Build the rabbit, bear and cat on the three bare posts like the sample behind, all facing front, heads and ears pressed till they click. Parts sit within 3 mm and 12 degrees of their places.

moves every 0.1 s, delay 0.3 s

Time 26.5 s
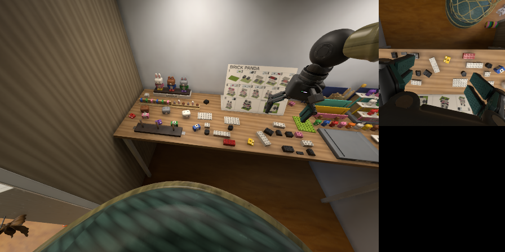C548 R596586343500600500409499540112e638478241 E524548

hold
B500500504
B500500513
B500500526
R498500501 B500500539
B500500550
R498500501 B500500559
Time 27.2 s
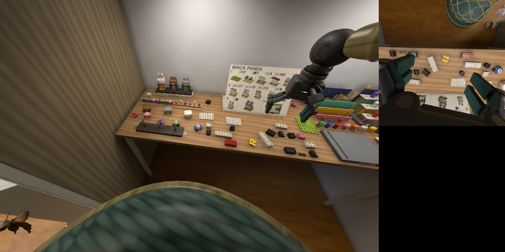C548 R596586343499600501409499540112e638478241 E524548

R499500501 B500500567
B500500572
R499500501 B500500575
B500500576
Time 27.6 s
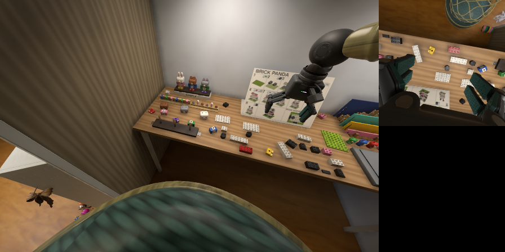C548 R596586343499600500409499540112e638478238 E524548

B500500574
B500500570
B500500564
B500500555
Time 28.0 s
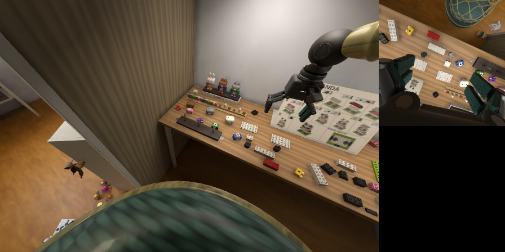C548 R596586343500600500409499540112e638478242 E524548

R500499499 B500500544
B500500533
R501500499 B500500520
R501500499 B500500509
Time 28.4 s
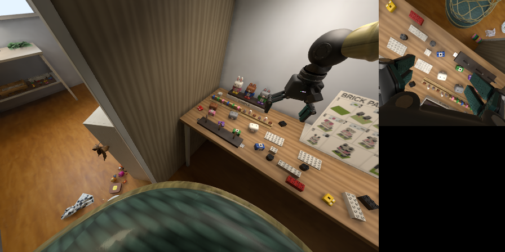C548 R596586343500600500409500540112e638478241 E524548

R501500498
hold
hold
hold
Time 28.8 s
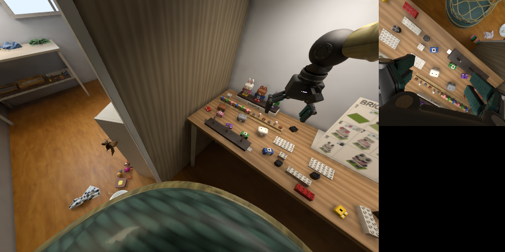C548 R596586343500600500409500540112e638478241 E524548

E497499
E479496
E449491
E415486
E390482
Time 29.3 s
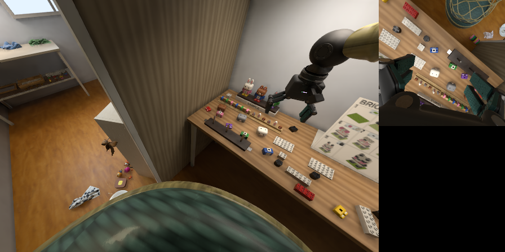C548 R596586343500600500409499540112e638478241 E524548

E381480
E392481
E420486
hold
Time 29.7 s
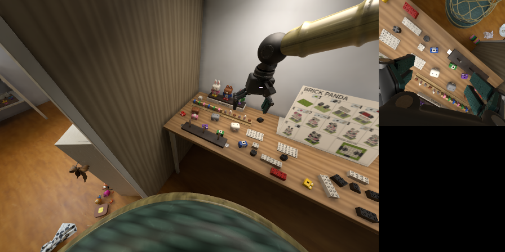C545 R559587365499600500401499512112e629479279 E507545

hold
hold
hold
hold
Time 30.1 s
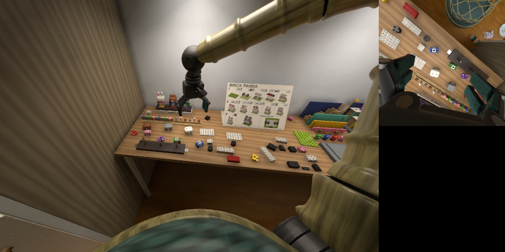C542 R506589375499600500403499475112e602481321 E486542

hold
hold
R508503498500500500460
R518508496500499500460
R532516493500494500460
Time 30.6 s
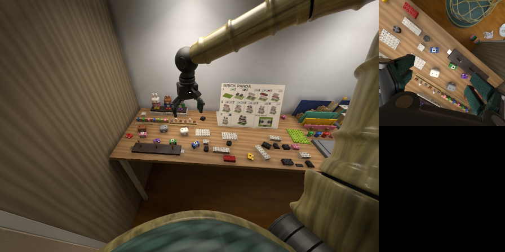C541 R500589375499600500404499471112e598481325 E484541

R543524490500490500471e541518494
R551529489500486500500e551526493
R555531488500483500500e554530490
R555530488500482499500e554532487
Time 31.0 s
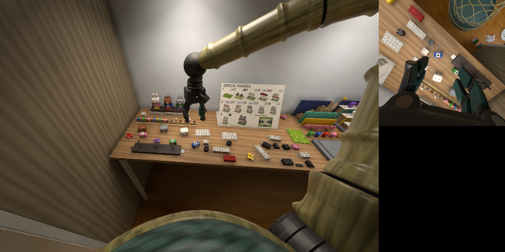C541 R507593373500600500405500467068e604483323 E484541

R554530488500481499500e554535484
R554531487500481499500e554539481
R556531487500482499500e554543476
R557530488500482499500e553548472
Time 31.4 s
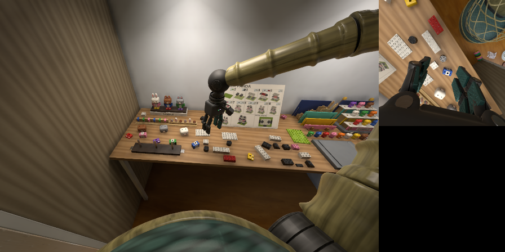C541 R530606368499600500416499446061e628496319 E484541

R553528489500483499500e549550470
R536520492500487499500e533537477
R519511496500493498500e515518489
R511506498500496498500
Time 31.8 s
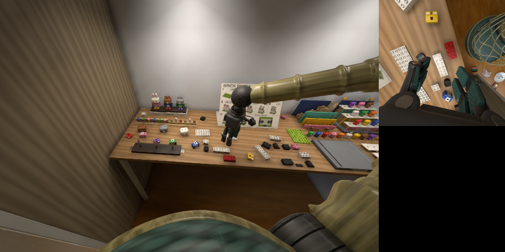C541 R555619363499600500434499425061e652515308 E484541

R509505497500496499500e511515492
R510505496500496499500e520541492
R512506498500496499500e526565493
R512508499500497500500e524576493
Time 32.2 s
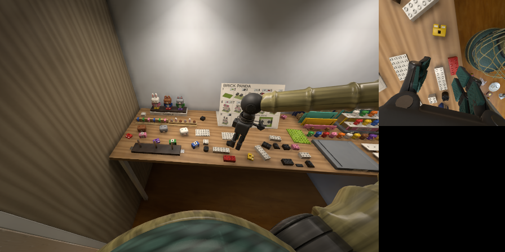C541 R566626361499600500445499416061e663528301 E484541

R510506498500497500500e519575492
R509505497500496499500e513567492
R510506497500496499500
R512509497500496499500e504566489
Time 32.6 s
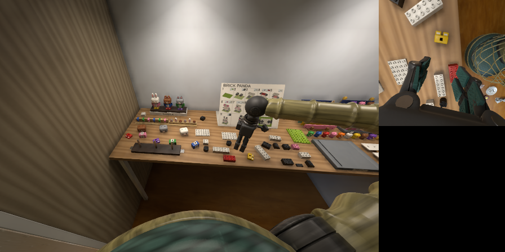C541 R571629360499600500450499413061e672552297 E484541

R516510496500496499500e502565485
R518512496500497499500e502552482
R518512496500497499500e500544481
R517510496500496499500e499537481
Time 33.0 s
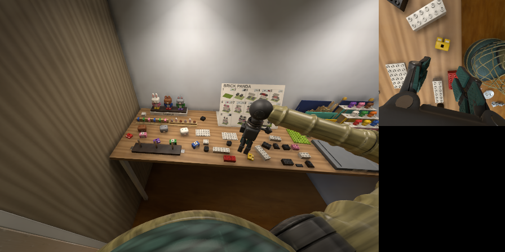C541 R576632359499600500455500411061e677583293 E484541

R516511496500497499500e500527481
R515513496e502514482
R510510497500499499500e503503487
R504504499
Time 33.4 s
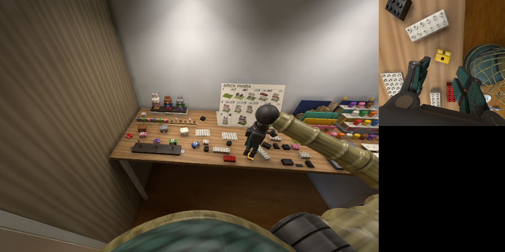C541 R584636357499600500460500408061e677605285 E484541

R500500500
hold
hold
hold
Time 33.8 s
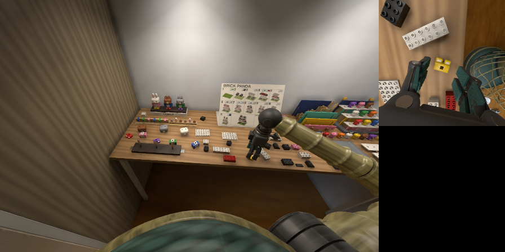C541 R589641356500600500461500408061e677609279 E484541

hold
R498499500
hold
R498499500
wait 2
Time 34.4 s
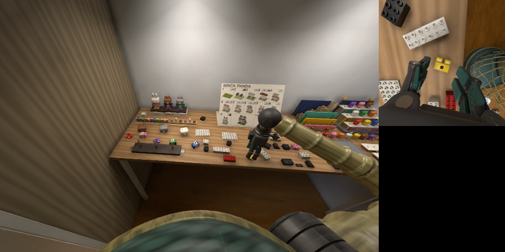C541 R588640356500600500461500408061e677608280 E484541

R501505500
R502510499e502500494
R502516499500501500500e504492493
R501518499e505487494
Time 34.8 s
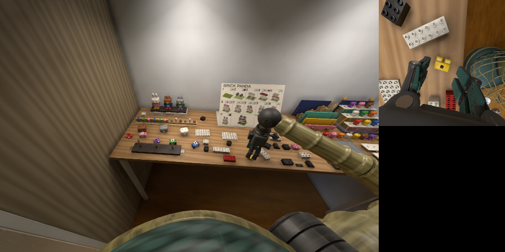C541 R588640356500600500461500408061e677607280 E484541

R500514500e504490496
R500509500500500500467e502494498
Re501497499
hold
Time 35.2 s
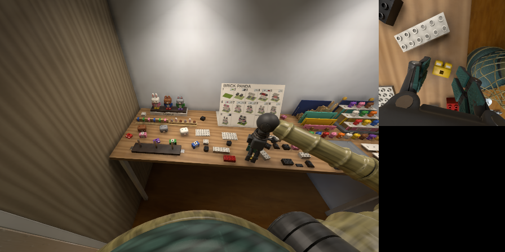C541 R589647356500600500461500408061e678605278 E484541

hold
R500499500
R499491500
R497480500
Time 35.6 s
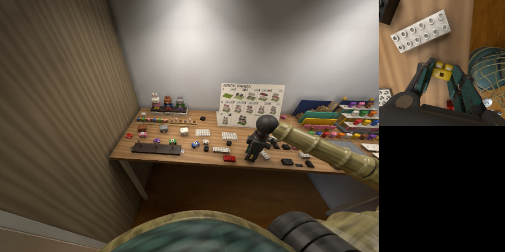C541 R589649356500600500461500408039e679603277 E484541

R489465501
R481455502500501500500
R470460503500503500500e497443534
R462471504500505500500
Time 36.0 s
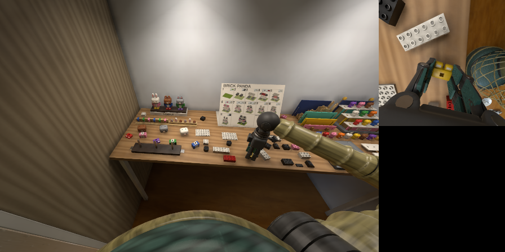C541 R589645356500600500461500408039e679602278 E484541

R457480505500507500500
R455487506500509501500
R453493506500511501500
R452496507500512501500
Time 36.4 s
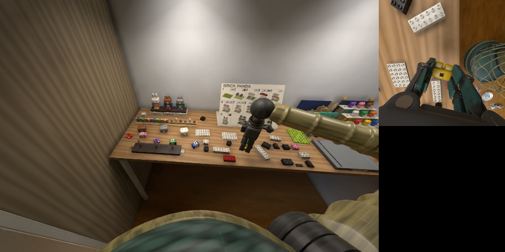C541 R575628358501600500456501410039e677579292 E484541

R450497507500513501500e461449545
R447498507500514501500
R444499508500514501500
R442499509501515501500
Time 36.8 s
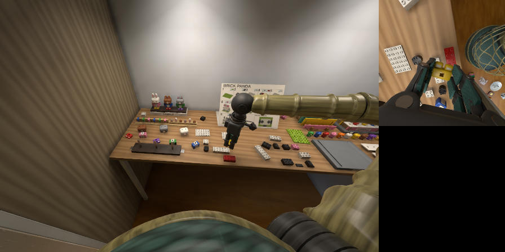C541 R554625361501600500441501419039e665550312 E484541

R439499508501516501500e442466542
R436498508500517502500e438472540
R435498509500517502500e435475536
R436498509500517501500e435479532
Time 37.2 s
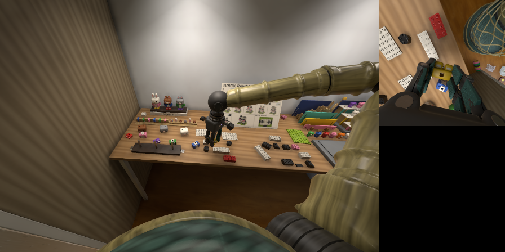C541 R530624364501600500425501434039e643529332 E484541

R436498509501517501500e434482528
R435499510501517501500e434485525
R435499510501517501500e434488521
R435499509500517501500e435491517
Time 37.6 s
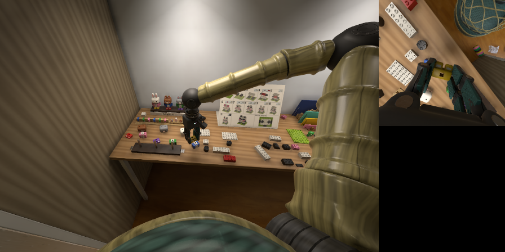C541 R506623367501600500413501452039e614517348 E484541

R435498509500517501500e436494514
R435498510501517501500e437496511
R435499510501516501500e437498508
R435499509501515501500e438501505
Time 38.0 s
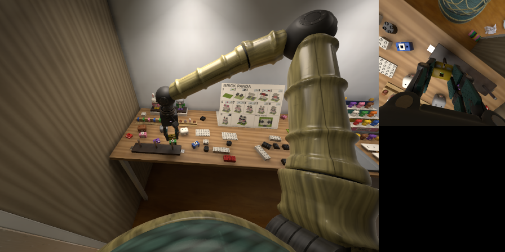C541 R474623371501600499402501478039e585512357 E484541

R438500509501512501500e442505503
R442502509501509501500e446508502
R456504507e456503498
R473506505e471500497
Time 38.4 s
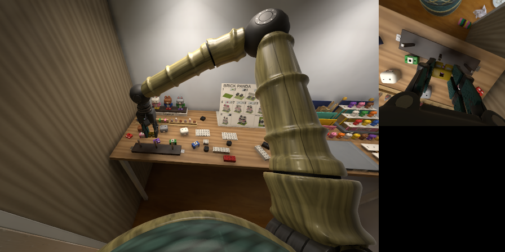C541 R446622374501600500400501501039e557511360 E484541

R488504503
R496501502
hold
R500500500
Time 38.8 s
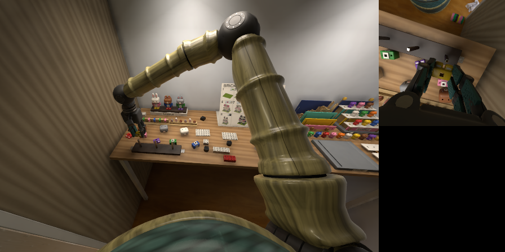C541 R431624376501600500400501507039e538512360 E484541

hold
R501500500500501500500
R500501497
R498503490
R497506485
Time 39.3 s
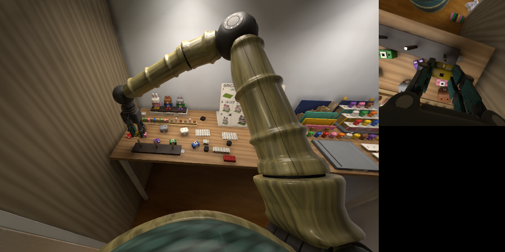C541 R430624376500600500400500507039e536513360 E484541

R497511487
R498513492e496506503
R499511497e499508504
R500507500e500504502
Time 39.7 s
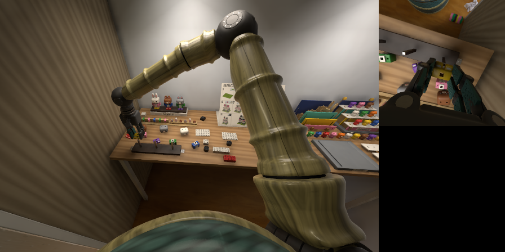C541 R429626373500600500400500507039e535512359 E484541

Re500501501
R500501500
hold
hold
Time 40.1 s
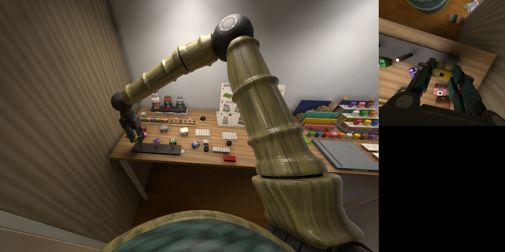C541 R428630371500600500400500507039e533514360 E484541

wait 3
R501500500
hold
hold
R500507500
R500516500
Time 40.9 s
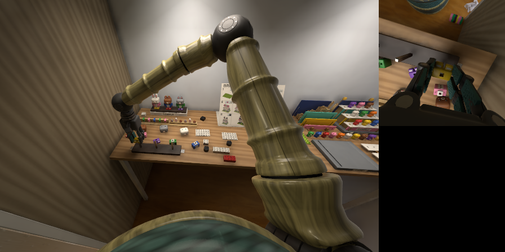C541 R429631371500600500400500507039e534514360 E484541

R500527500
R500533500e491517507
R500527500
R500517500500500500517
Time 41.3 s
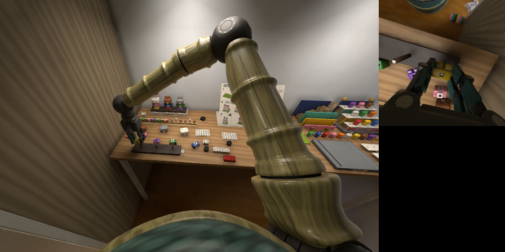C541 R429633371500600500400500507039e532515361 E484541

hold
R500502500
hold
R499498499
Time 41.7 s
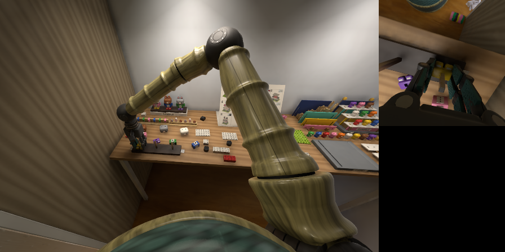C541 R429645371500600500400500507040e529521363 E484541

R499490499
R500479499
R500462500e513483494
R497452503500500500493e514482493
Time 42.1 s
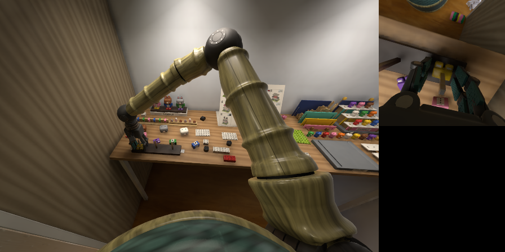C541 R429646371500600500400500507056e529521363 E484541

R484463519500505500500e497493495
R470485534500512500500e477509500
R461507545500517500500e463522503
R460519547500520500500e456530504
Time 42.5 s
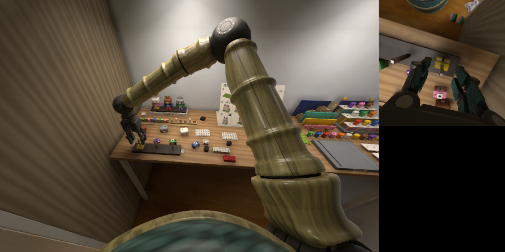C541 R428634371500600500400500507056e533514360 E484541

R462525544500521500500e455535503
R466527539501519500500e459535501
R477525526501513500500e471529501
R488520514e485519501
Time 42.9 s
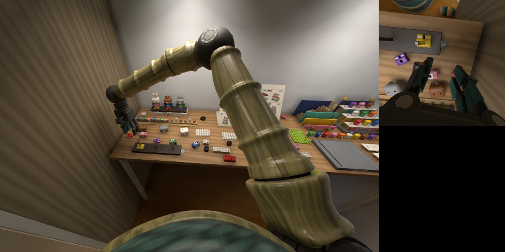C541 R414630388500600499405500530049e520522361 E484541

R495511505502501501500
hold
R499501499
hold
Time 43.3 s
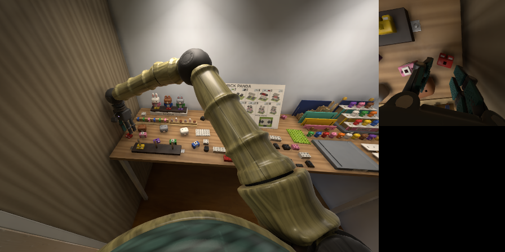C541 R403640400501600499412501548049e507534361 E484541

hold
R501500500
hold
R501500500
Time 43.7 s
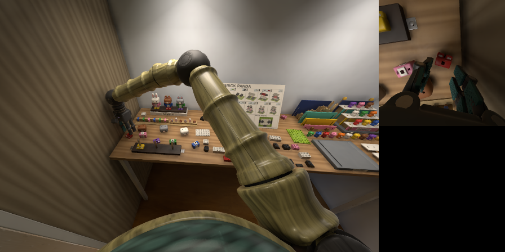C541 R403641400500600500412500548049e506535361 E484541

R501500500
hold
hold
R500510499
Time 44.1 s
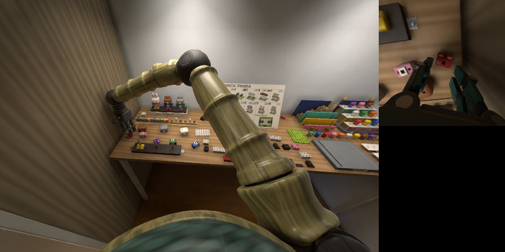C541 R403641400500600500412500548049e506534361 E484541

R500519499
R500521500
R500515500500500500478e499510503
R500507499
hold
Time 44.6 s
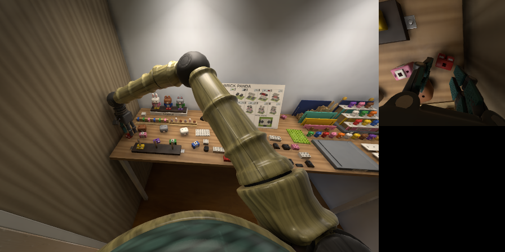C541 R403645400500600500412500548049e506536362 E484541

R500502500
R500500500
R500494500
R501484499
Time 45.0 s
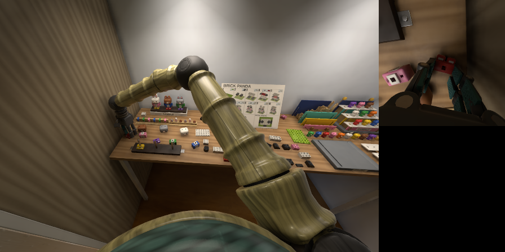C541 R403649400500600500412500548039e505539363 E484541

R506466497e511479497
R512454494500499500500e520471497
R525453489499494500500
R538460483499489500500
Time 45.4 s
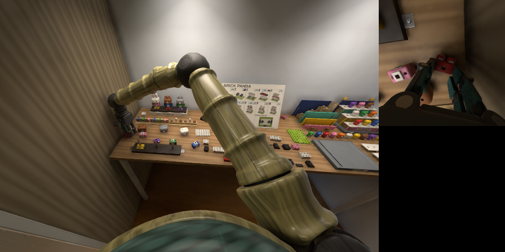C541 R404645400500600500412500548039e506537362 E484541

R548474479499486500500e551469500
R553486476499485499500e554476501
R556494475499485499500e555481501
R556495476499485499500e555483499
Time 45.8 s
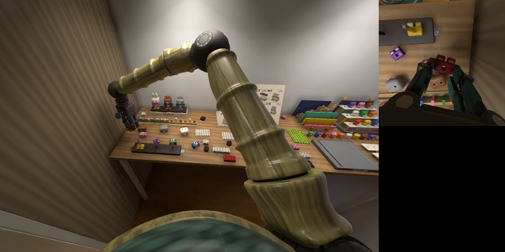C541 R416626394499600501407499538039e519522361 E484541

R555497476499486499500e553487498
R549499478499488499500e547491497
R536503484499493499500
R521506491499497499500
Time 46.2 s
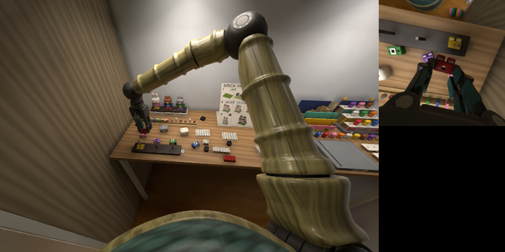C541 R440623384499600501401499516039e543512361 E484541

R509505496
hold
hold
hold
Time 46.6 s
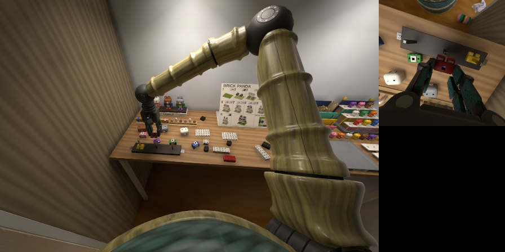C541 R453625378500600500400500507039e558509360 E484541

hold
hold
R499500499
R498500499
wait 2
